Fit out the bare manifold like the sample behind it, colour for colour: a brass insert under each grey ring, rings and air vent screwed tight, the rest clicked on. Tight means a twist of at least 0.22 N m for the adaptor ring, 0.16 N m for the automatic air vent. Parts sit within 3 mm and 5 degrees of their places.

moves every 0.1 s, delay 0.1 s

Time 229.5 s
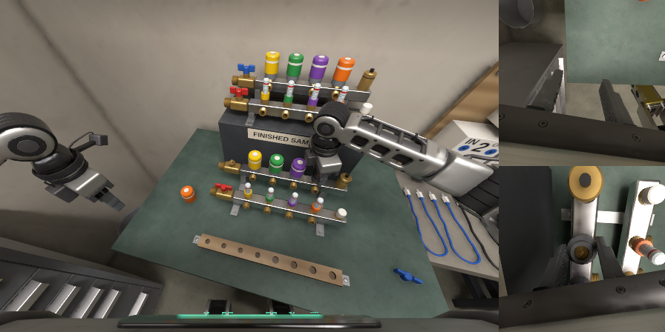C550 R554607328519598499499500400037e601559285 L412598302500600500591500458051e370530244 E500550

hold
R501502501500500500510
R501502501500500500509
hold
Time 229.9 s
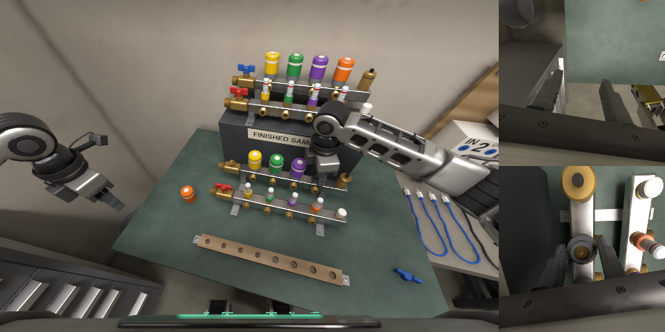C550 R554607328519598499495500400047e601560285 L412598302500600500591500458051e370530244 E500550

hold
R500499500501500503500
R499499500501500512500
R498499499500493518500
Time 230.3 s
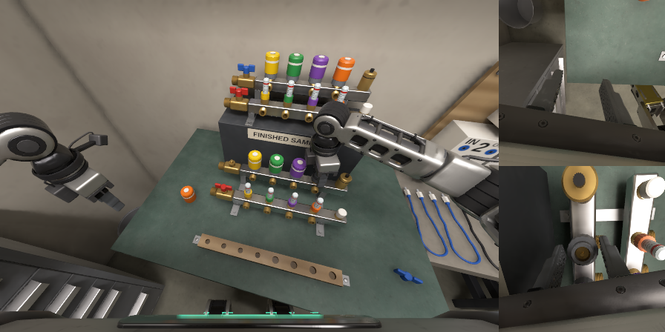C550 R555607328517598499495500400046e602560284 L412598302500600500591500458051e370530244 E500550

R499499500499471512500
R500499500499450504500e507490498
R499499500500442501500
R500500500500441500500
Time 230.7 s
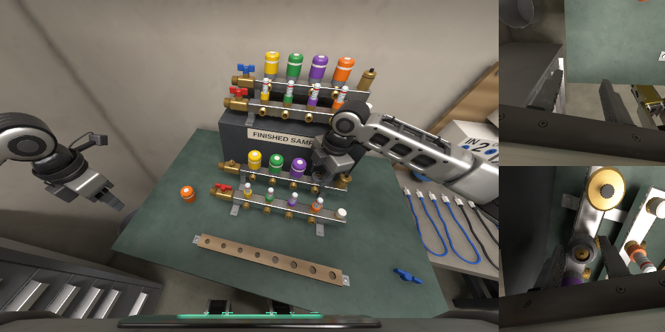C550 R554607328500600500535500406046e607558280 L412598302500600500591500458051e370530244 E500550

R500501500500441499500
R500500500500440499500
R500499500500440500500
R500500500499441500500e502491503
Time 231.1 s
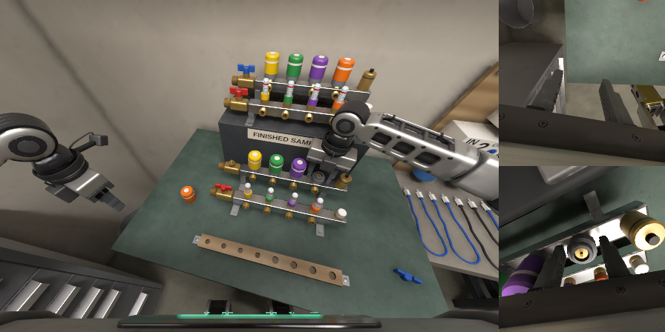C550 R554607328500600500595500469046e608555280 L412598302500600500591500458051e370530244 E500550

R500500500500441499500
R500500500500441500500
R501500500500441500500
R501500500500441499500
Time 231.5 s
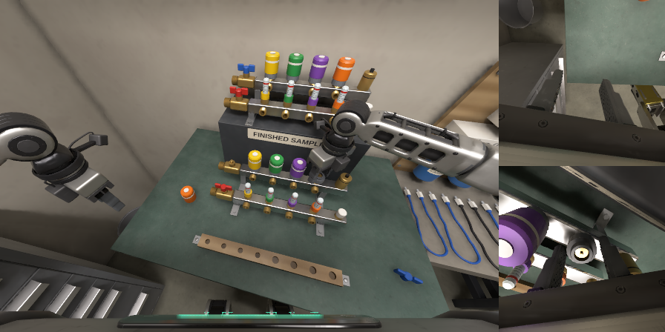C550 R554607328500600500584500555046e609552281 L412598302500600500591500458051e370530244 E500550

R500500500500440499500
R499500500499440500500
R500500500499441500500e501492502
R500500500500448500460
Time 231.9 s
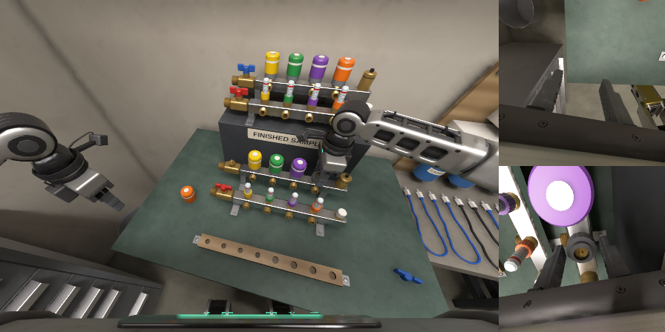C550 R554607328500600500509500600046e609550282 L412598302500600500591500458051e370530244 E500550

R500500500500470500460
R500500500500491500490
R500500500501499500490
R500500500500508500490
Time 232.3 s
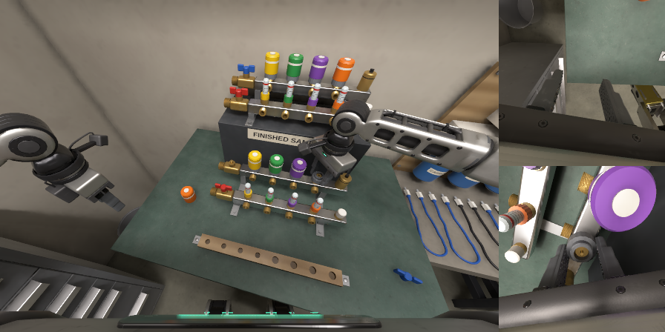C550 R554607328500600500461500592038e610548282 L412598302500600500591500458051e370530244 E500550

R500500500500530500500
R500500500501550500500
R500500501500558500500
R500500501500559500500e500504499
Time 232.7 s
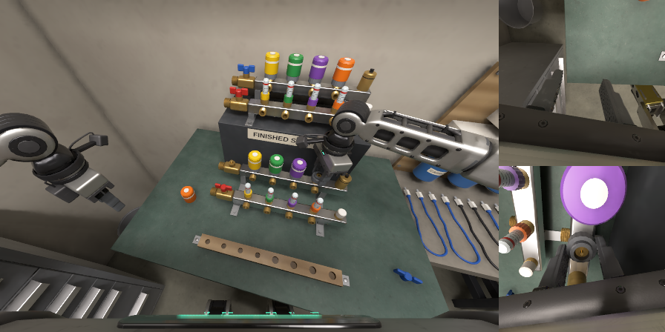C550 R554607328500600500502500600037e609550282 L412598302500600500591500458051e370530244 E500550

R500500501501560500500
R500500501501560500500
R500500501501559500500
R500500502501559500500
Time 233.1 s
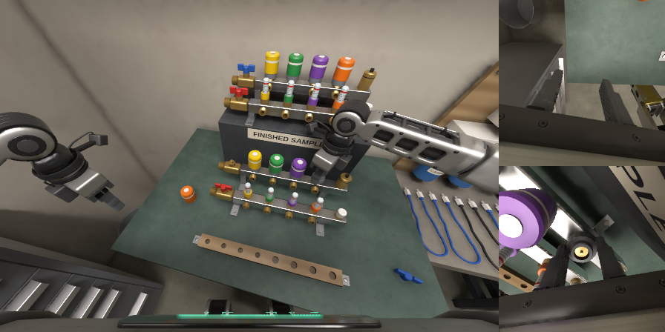C550 R554607328500600499579500561037e609552281 L412598302500600500591500458051e370530244 E500550

R500500502501560500500e499504499
R501500502501560500500
R501501502501559500500
R501501502501559499500
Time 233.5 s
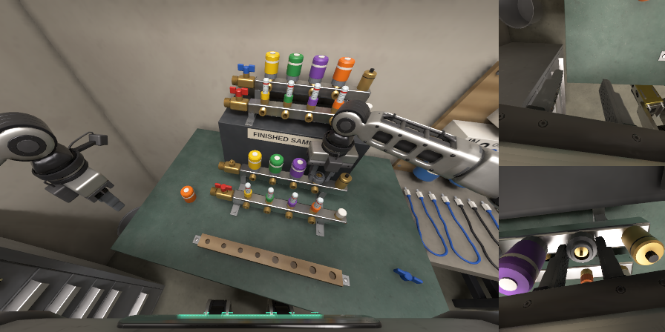C550 R554607328500600499597500477037e608554281 L412598302500600500591500458051e370530244 E500550

R501501502501560499500
R501501502501560500500e498505499
R502501501500560500500
R502501501500552500500
